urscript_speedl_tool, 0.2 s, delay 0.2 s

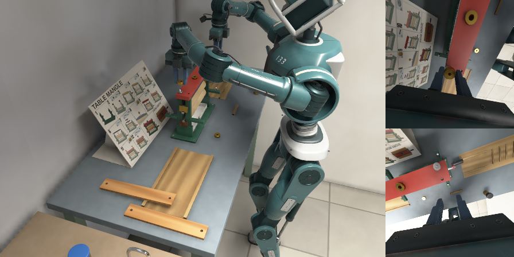R 113 645 1420, 0 100 0, 41 0 91, 32. L -48 671 1201, -1 100 0, 94 1 -33, 27. Base. Camera 952, 0 61 80, 100 0 0

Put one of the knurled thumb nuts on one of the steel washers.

speedl(in_tool([0.000, 0.000, 0.000, 0.00, 0.00, 0.00]), a=5) # right
rq_move(181) # right
speedl(in_tool([0.000, 0.000, 0.025, 0.00, 0.00, 0.00]), a=5) # left
rq_move(219) # left
set_base([0.000, 0.000, 0.00])
